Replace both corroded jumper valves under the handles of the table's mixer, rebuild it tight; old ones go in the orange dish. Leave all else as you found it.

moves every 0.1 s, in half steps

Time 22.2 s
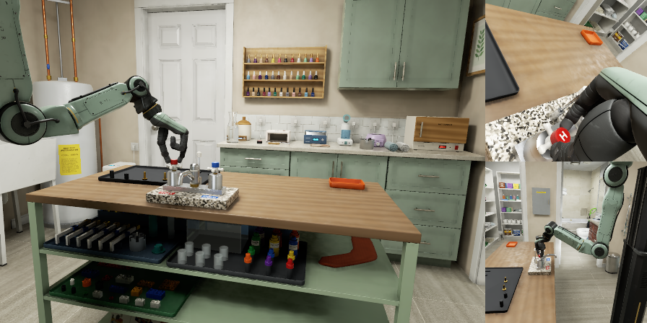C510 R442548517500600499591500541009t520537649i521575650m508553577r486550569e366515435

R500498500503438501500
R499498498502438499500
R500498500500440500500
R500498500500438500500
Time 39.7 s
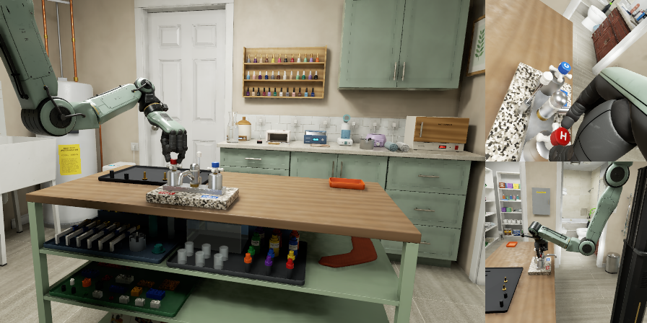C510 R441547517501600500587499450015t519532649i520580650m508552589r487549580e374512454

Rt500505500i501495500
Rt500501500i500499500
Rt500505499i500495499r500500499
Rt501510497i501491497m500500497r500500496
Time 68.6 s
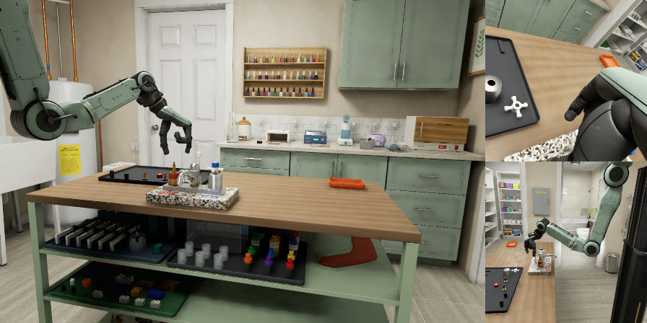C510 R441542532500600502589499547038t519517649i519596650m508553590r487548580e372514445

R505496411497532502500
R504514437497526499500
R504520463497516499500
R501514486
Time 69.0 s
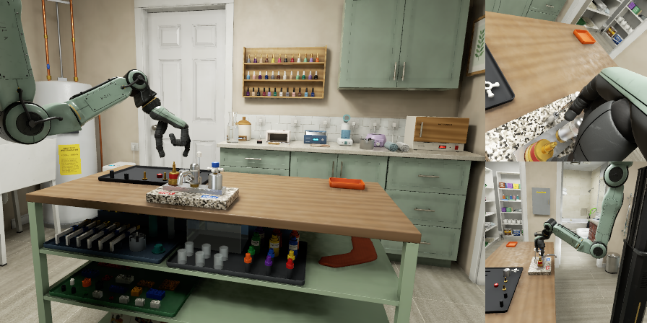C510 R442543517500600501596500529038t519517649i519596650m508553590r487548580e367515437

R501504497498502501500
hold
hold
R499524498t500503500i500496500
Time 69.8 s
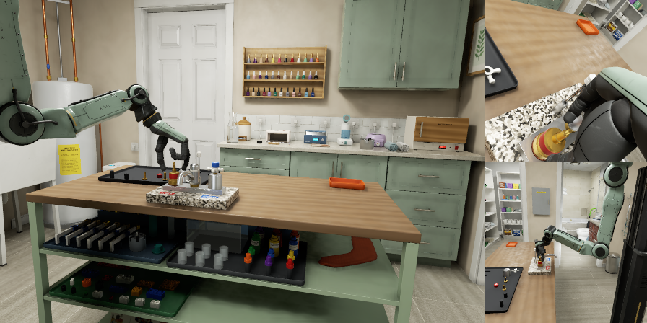C510 R442556516499600500596501528032t519521649i519591650m508553590r487548580e366515435

R499534498t500501500i500499500m500500501r500500501
R499516498m500500501r500500501
Rm500500501r500500501
Rt500499500
hold
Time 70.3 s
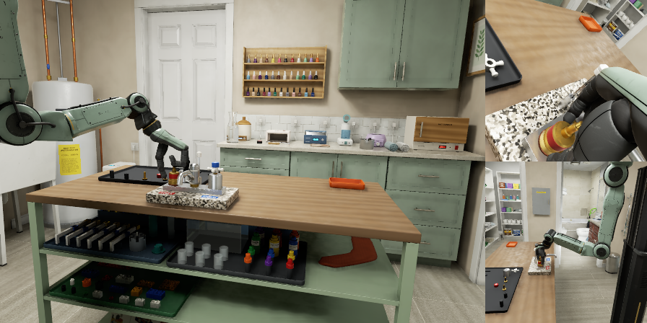C510 R442561516500600500596500528029t519522649i520590650m508552590r487548580e365515434

Rt500503500i500497500
Rt500506500i500494500
R500500500i500494500
Rt500505500i500494500
Rt500504500i501493500
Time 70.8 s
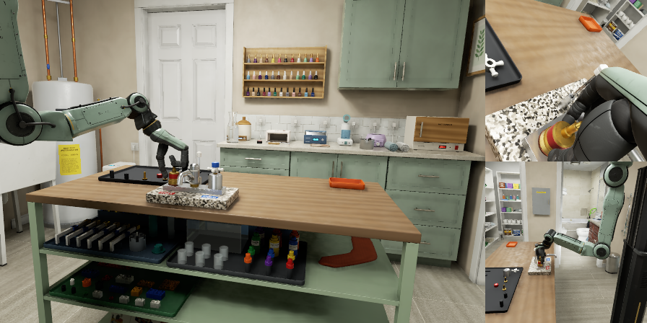C510 R442561516500600500596500528020t519528649i520584650m508552590r487548580e365515434

Rt500504500i501493500
Rt500504500i500498500
Rt500500499i500496499
Rt501511497i502485496m500500498r500500498
Rt502523493i504473491m500499496r500500496
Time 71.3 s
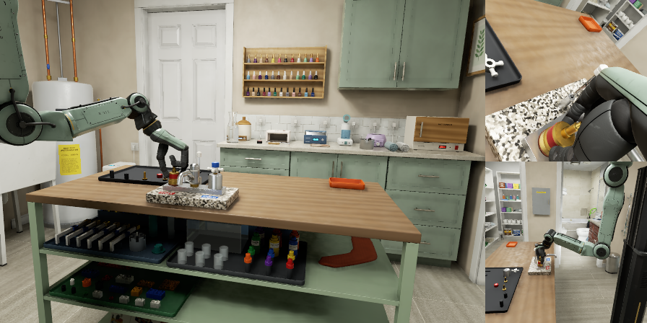C510 R442561516500600500596500528015t520532648i520580650m508552588r487548579e365515434

Rt503532489i506465486
R500498500500492500500i506467487m500500496r500500496
R498498501500482500500m500500496r500500497
R498498504500472500500t508530490i498468487m500500496r500500497
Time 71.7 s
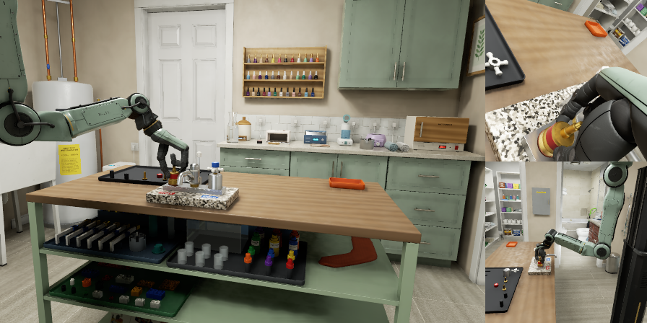C510 R442561516500600500593500536012t515534647i529578650m508552583r487548574e364515433

R499498503500462500500t510530490m500500496r500501497
R498498501500452500500
R498498501500446500500t512530490m500500496r500501497
R498498501501444502500
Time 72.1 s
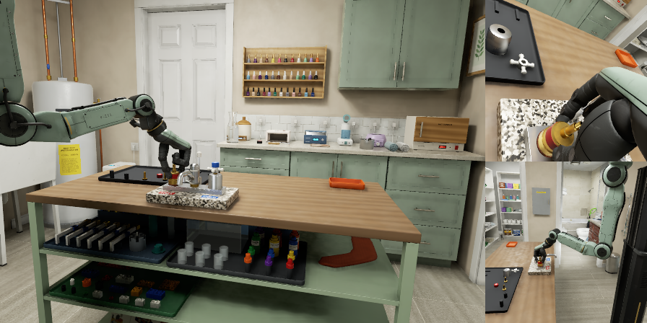C510 R442561516500600499574500567012t516534648i529577651m508552579r487550570e364515431

R497498502501444502500t512531489i497467486m500501497r500501497
R497498502500444500500
R497498502500442500500t513531489m500502499r500501498
R497498502501438502500
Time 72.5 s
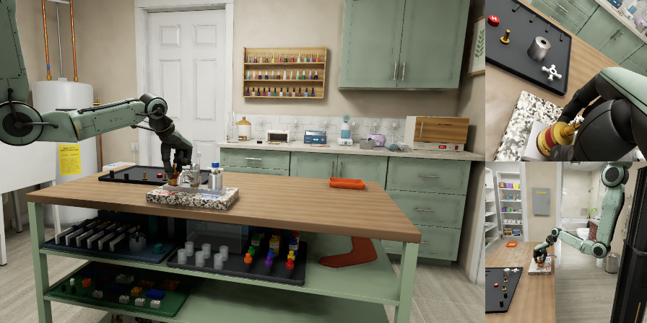C510 R443561517501600499540500592014t519533648i527578651m508554576r487551568e367515434

R496498500501434502500
R496498500501432502500
R494498501499426503500
R494498501499420503500
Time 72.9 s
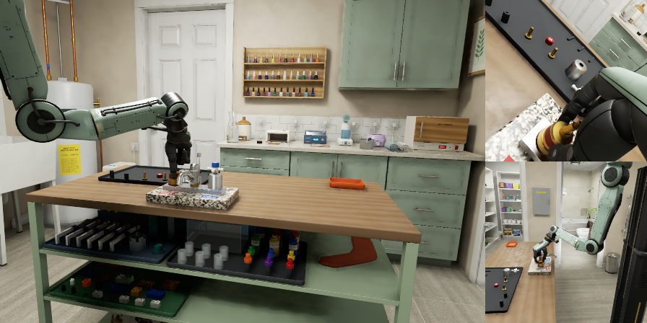C510 R443561517501600500488500599014t521533648i527578651m508554576r487551567e378514440

R493500500501414502500
R495500499501410502500t510532488i500467486m500500499r500501500
R495498499498408501500
R495498499498414501500
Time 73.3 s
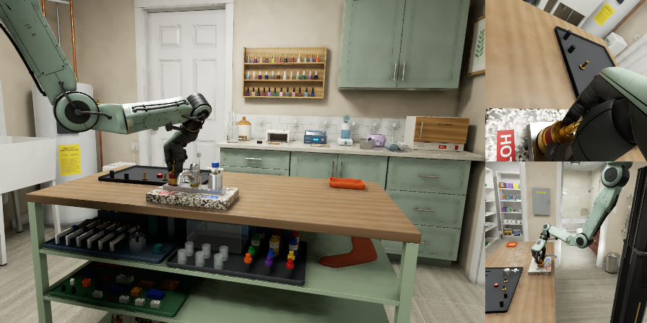C510 R442561518501600500429501570014t527533648i520578650m508554575r487552567e394508451

R496498498499446503500t504531489i505469488
R496498493499480503500
Rt499531489
hold
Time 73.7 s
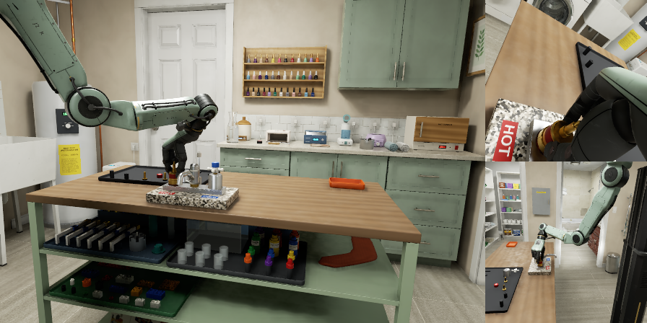C510 R442561518500600501418500558014t527533648i520578650m508554575r487552567e399505455

R499498498500500500500
hold
Rt500530490
hold
R500500500
Rt499531489
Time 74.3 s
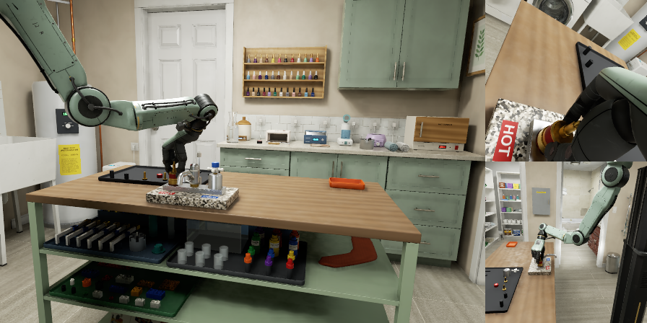C510 R442561518501600500419500558014t527533648i520578650m508554575r487552567e399505455

hold
hold
Rt498529490
R498498497t499514497i503485496
R497498495498502501500t501500500i500500501
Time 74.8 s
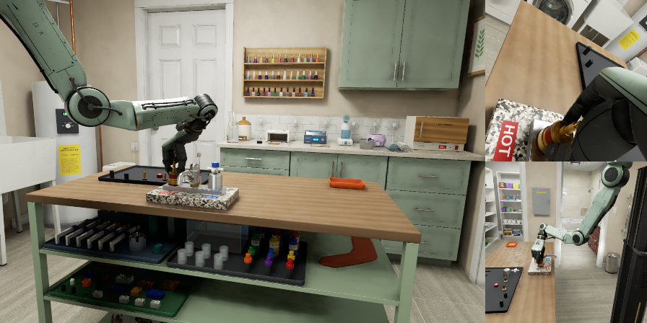C510 R442561518501600501419500558015t525533648i520579650m508554575r487552567e399505455

R498498497498504501500t501500500i500501500
R498500497499508503500t502500500
R498500497501518502500t501500500i500500499
R499500498500526500500t501499499i500500499
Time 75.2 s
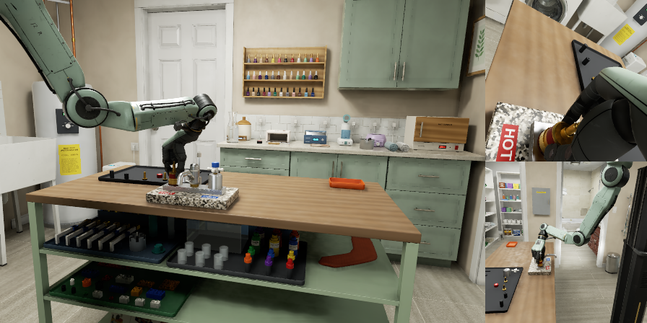C510 R442561517499600500423500564018t526531649i520581651m508554575r487552567e398506454

R500500500500542500500t499495499i499505499m500500501r500499501
R502498499500558500500t496493500i499508499m500499507r500498506
R501500497500570500500t495495501i499506500m500498509
R499500498500578500500t495498500i500502500m500498509r500499507
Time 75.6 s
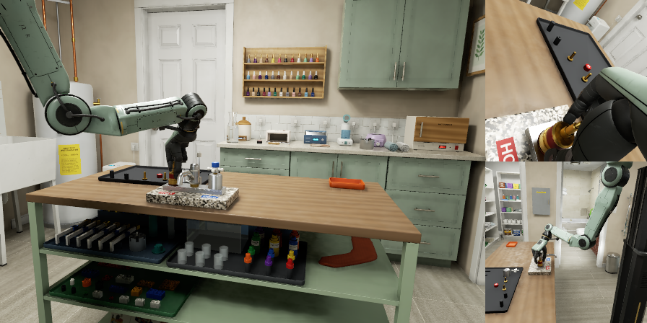C510 R442561517499600499456500590026t523525648i519588650m508553581r487550572e389510446

R499500498499580498500t497500500m500500507r500499506
R499500498501580497500m500501505r500499505
R500500500502576499500m500500503r500499504
R500500500502570499500t499500500m500500502
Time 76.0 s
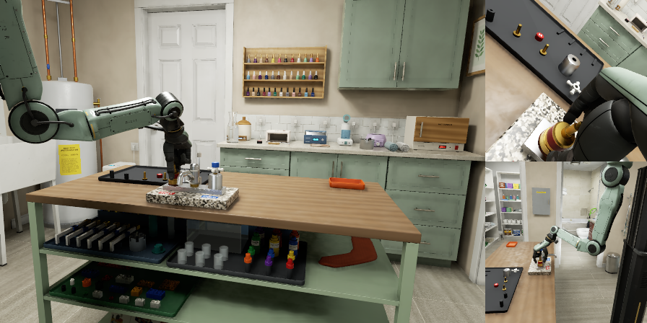C510 R442561517499600500514500599026t520525648i520588650m508552589r487548579e374514438

R499500498499564498500
R497502499499560498500
R498500501499558498500
R500500500499556498500
